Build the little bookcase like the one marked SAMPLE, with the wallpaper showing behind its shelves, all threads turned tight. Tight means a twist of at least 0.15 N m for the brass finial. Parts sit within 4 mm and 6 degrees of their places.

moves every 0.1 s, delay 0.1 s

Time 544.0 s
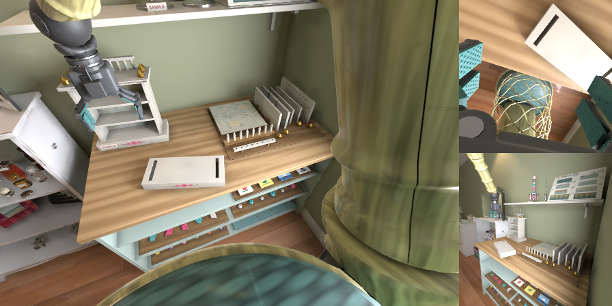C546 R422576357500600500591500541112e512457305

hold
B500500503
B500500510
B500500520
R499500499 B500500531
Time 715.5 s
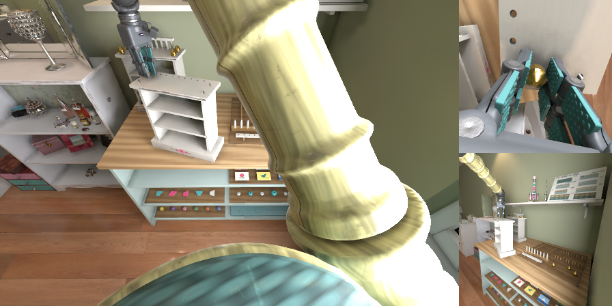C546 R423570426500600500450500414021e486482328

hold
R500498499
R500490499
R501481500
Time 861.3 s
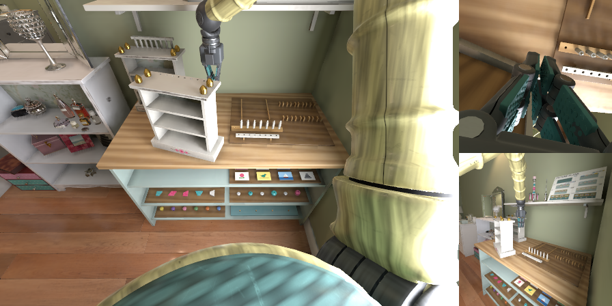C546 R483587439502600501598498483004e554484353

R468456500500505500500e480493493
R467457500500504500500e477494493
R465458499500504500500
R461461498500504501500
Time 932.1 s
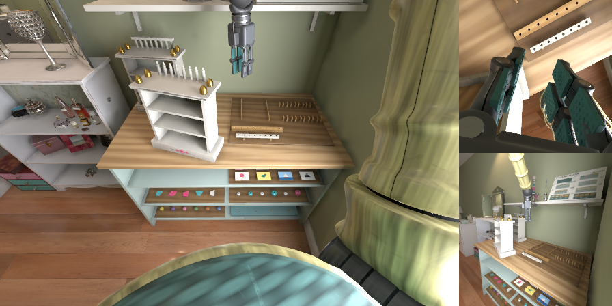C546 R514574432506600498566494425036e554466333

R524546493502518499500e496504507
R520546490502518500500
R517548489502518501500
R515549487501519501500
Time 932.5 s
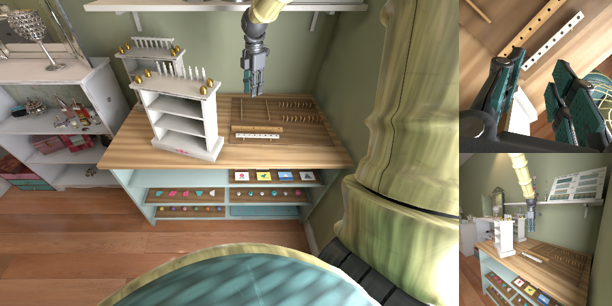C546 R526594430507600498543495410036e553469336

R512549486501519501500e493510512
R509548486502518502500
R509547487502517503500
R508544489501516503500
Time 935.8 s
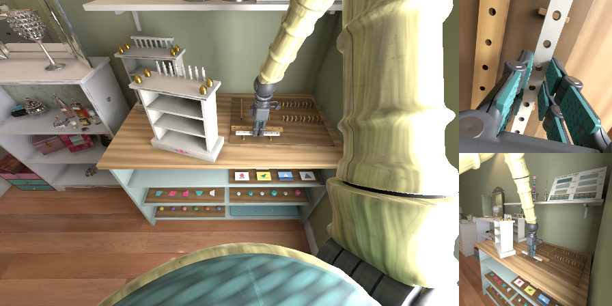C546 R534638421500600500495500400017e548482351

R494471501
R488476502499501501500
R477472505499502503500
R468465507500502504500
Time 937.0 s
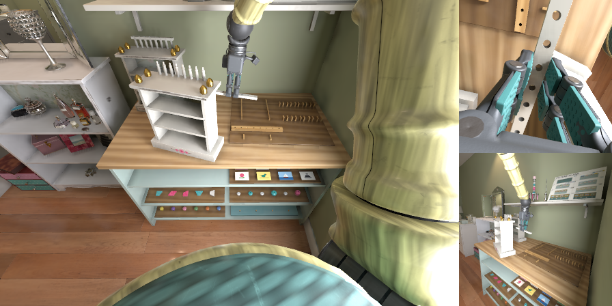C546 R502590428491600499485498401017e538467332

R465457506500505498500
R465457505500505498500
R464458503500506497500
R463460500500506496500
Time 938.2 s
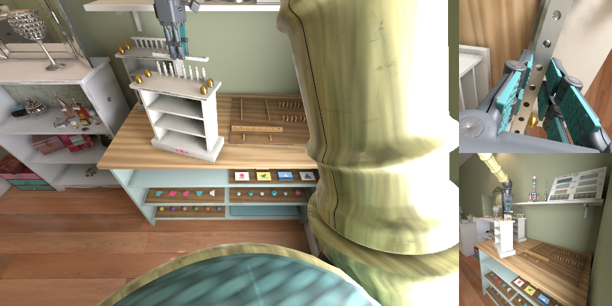C546 R456553423500600500469500405017e505465317

hold
hold
hold
R500505500501501500500
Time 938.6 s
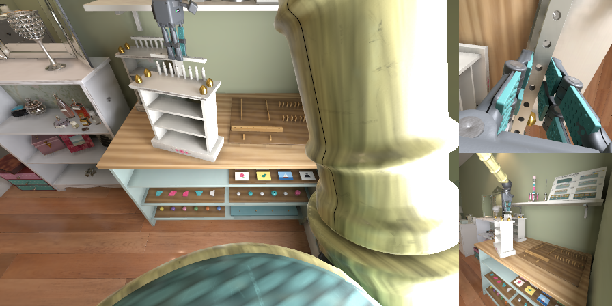C546 R455554422500600500469500405017e505465317

R500510500
R500511500
R500509500
R500506500
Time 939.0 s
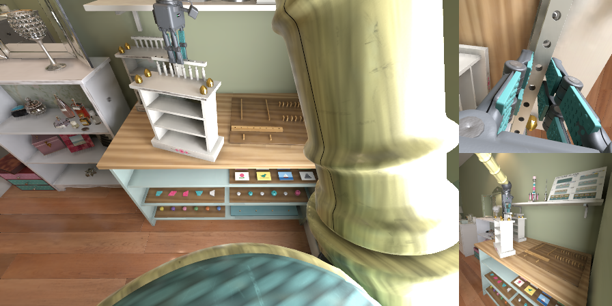C546 R455557422500600501468500405017e505465317

R499505499
R499505499
R500505500
R500503500
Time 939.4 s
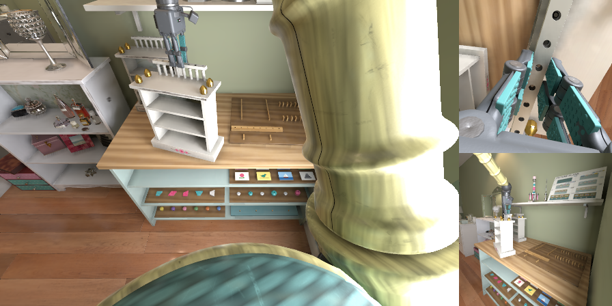C546 R455560422500600501468501405017e504466318

hold
hold
hold
hold
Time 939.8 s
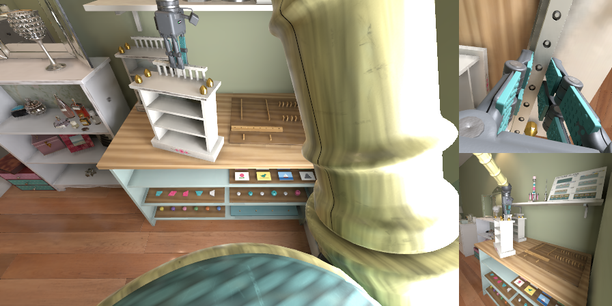C546 R455561422499600501468501405017e504466318

R500501500
hold
hold
R500501500500500500514
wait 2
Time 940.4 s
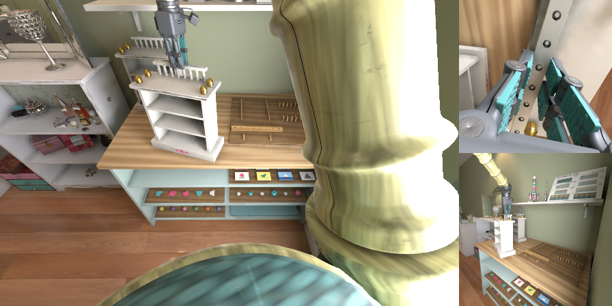C546 R455561422499600501468500405019e504466318

hold
R500494500
R500484500
R500478499
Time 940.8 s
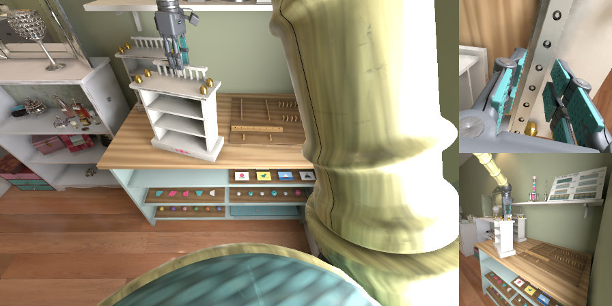C546 R455560422499600501468500405032e504466318

R500476499
R498480496499499501500
R493486491498499504500
R487488482498500506540e513491492
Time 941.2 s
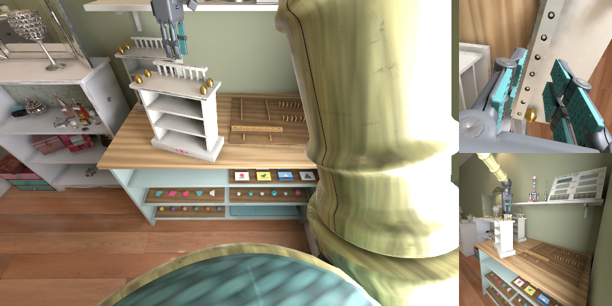C546 R455551422499600500469500405032e505464315

R482485471498500507540
R477484464499500504540
R474485462501500498523
R477489468501500494500
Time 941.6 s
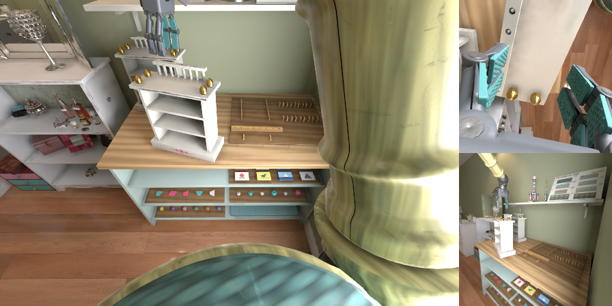C546 R447545411490600498469495405076e508460308

R483492477502500493500
R492495488501500495500
R497498495
hold
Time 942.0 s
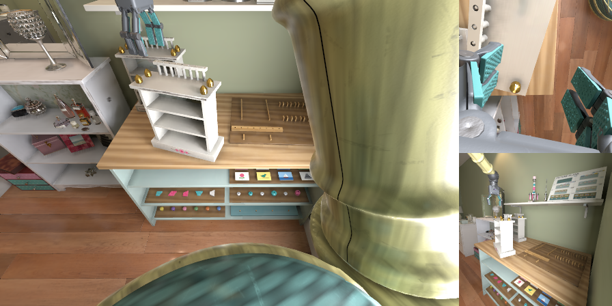C546 R440541400499600501469501405080e500459298

R500500500500500500500
hold
hold
hold
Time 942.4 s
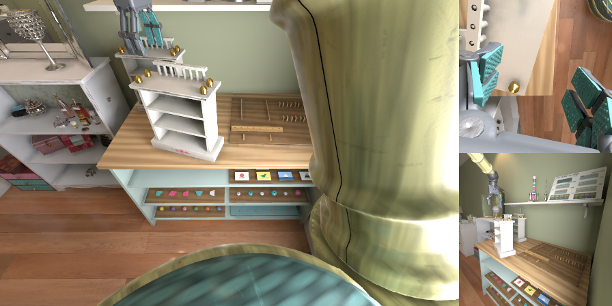C546 R440541400499600501469501405080e500459297

hold
hold
R500500500
hold
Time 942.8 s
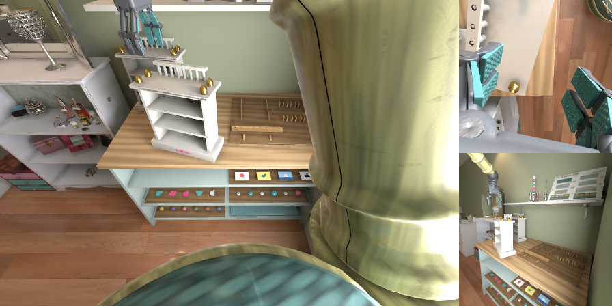C546 R440541400499600501469500405080e500459297

hold
hold
hold
hold
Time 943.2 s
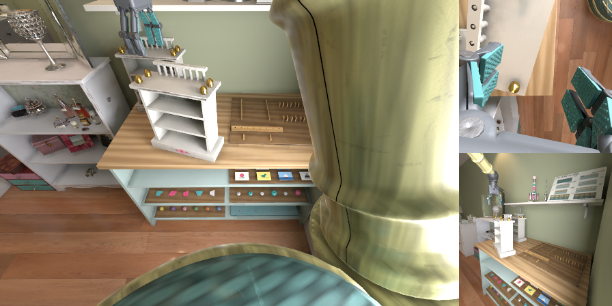C546 R440541400499600501469500405080e500459297

hold
hold
hold
hold
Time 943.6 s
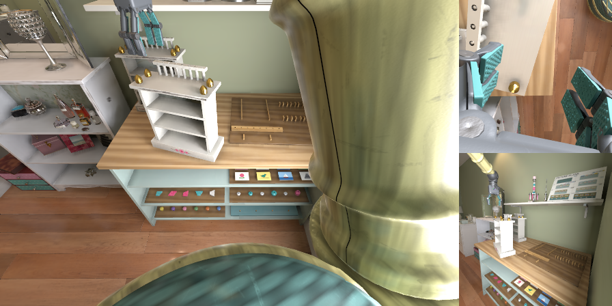C546 R440541400499600501469500405080e500459297

done
